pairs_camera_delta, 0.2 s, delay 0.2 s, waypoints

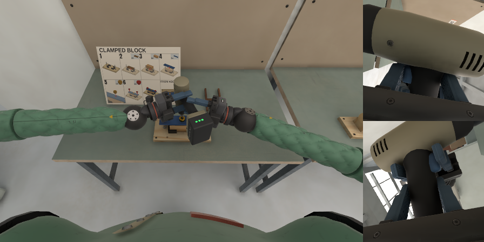R 26 -54 608, -97 -24 2, -16 71 69, 43. L 26 -81 637, 92 -33 21, -2 -58 -81, 53. Base. Head 0 54. Camera 1515, 0 -58 -81

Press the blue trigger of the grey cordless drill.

R: position x=-2 y=-1 z=+5 rotation rx=+0.1 ry=+1.5 rz=+0.4 grip=-5 | L: position x=+0 y=+4 z=+7 rotation rx=-0.3 ry=-0.8 rz=+0.1 grip=-6 | base forward=+0 left=+0 turn_left=+0.0 | head pan=+0.1 tilt=-0.1
